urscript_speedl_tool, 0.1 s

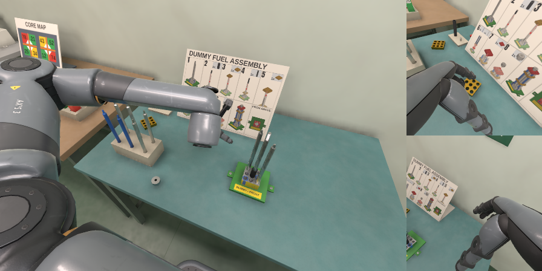R 409 132 242, -25 97 5, 22 0 98, 96, tips 17 -13 122, 29 106 123, 6 107 125, -18 107 121. L 46 450 416, 56 77 30, 69 -24 -68, 67, tips 17 10 123, 29 -103 125, 6 -44 74, -13 -40 66. Base. Head 22 47. Camera 562, 0 74 68, 100 0 0

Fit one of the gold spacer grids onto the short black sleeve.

speedl(in_tool([0.000, 0.000, 0.000, 0.00, 0.00, 0.00]), a=5) # right
rq_move(0) # right
set_thumb([0.000, 0.000, 0.000]) # right
set_index([0.000, 0.000, 0.000]) # right
set_middle([0.000, 0.000, 0.000]) # right
set_ring([0.000, 0.000, 0.000]) # right
speedl(in_tool([-0.010, -0.058, 0.015, 0.52, 0.04, -0.46]), a=5) # left
rq_move(78) # left
set_thumb([0.000, 0.000, 0.000]) # left
set_index([0.000, 0.000, 0.000]) # left
set_middle([0.000, 0.000, 0.000]) # left
set_ring([0.000, 0.000, 0.000]) # left
set_base([0.000, 0.000, 0.00])
set_head([0.00, 0.00])
